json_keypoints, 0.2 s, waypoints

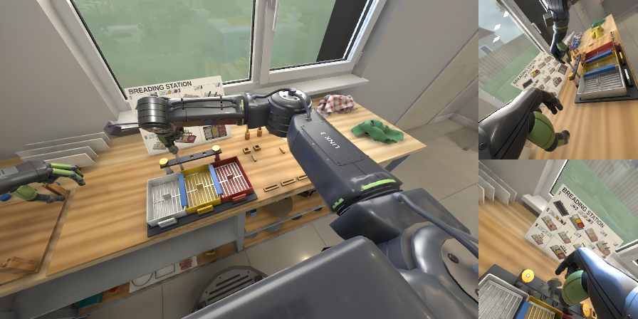R 559 52 979, 3 -1 -100, 100 -3 3, 13, tips 15 27 124, 15 66 125, 6 44 71, -10 41 64, -22 39 58. L 481 338 980, 14 -20 -97, -56 79 -25, 41, tips 15 -19 124, 24 -75 125, 6 -75 125, -10 -40 66, -21 -39 59. Base. Camera 97 -24 1370, 62 -23 -75, -35 -94 0
{"right": {"points": [555.5, 53.0, 1098.5, 542.1, 52.7, 978.1, 575.4, 51.8, 979.0], "thumb": [15.1, 26.9, 124.0], "index": [15.4, 66.2, 125.2], "middle": [6.4, 44.2, 71.4], "ring": [-10.2, 40.8, 64.1], "little": [-21.6, 39.4, 57.9]}, "left": {"points": [463.4, 362.6, 1096.3, 463.6, 362.6, 972.5, 497.8, 314.2, 987.6], "thumb": [15.1, -18.8, 123.9], "index": [24.1, -74.9, 125.3], "middle": [6.1, -75.0, 125.1], "ring": [-9.8, -40.0, 66.1], "little": [-21.5, -39.4, 59.2]}, "base": [0.0, 0.0, 0.000]}

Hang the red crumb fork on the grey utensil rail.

{"right": {"points": [554.5, 53.0, 1122.5, 541.0, 52.7, 1002.1, 574.5, 51.8, 1003.0], "index": [15.3, 65.9, 125.1], "middle": [6.4, 44.5, 72.8], "ring": [-10.2, 40.4, 65.3], "little": [-21.0, 39.3, 58.7]}, "left": {"points": [463.6, 362.6, 1096.5, 463.8, 362.6, 972.6, 498.0, 314.1, 987.8], "thumb": [15.2, -18.6, 123.9], "ring": [-9.8, -40.0, 65.5], "little": [-20.8, -39.4, 58.7]}, "base": [-0.1, 0.1, 0.001]}
